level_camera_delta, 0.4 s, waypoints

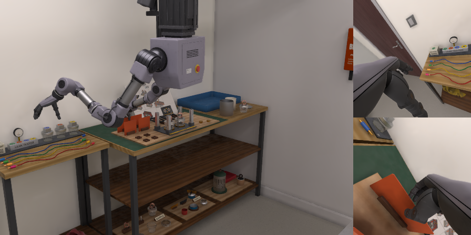R -373 788 2705, 19 91 36, -77 -8 63, 27, tips 15 26 124, 22 68 126, 5 68 125, -11 40 67, -27 37 60. L -707 570 1989, -9 99 9, 100 9 2, 96, tips 15 12 123, 26 -105 124, 5 -106 125, -16 -106 122, -40 -102 103. Base. Camera 897, 0 28 96, 100 0 0

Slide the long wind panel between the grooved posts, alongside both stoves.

R500503501500500500488t500506500i499492500m500494500r500500500l500499500 L500500500t500500500 B500500500
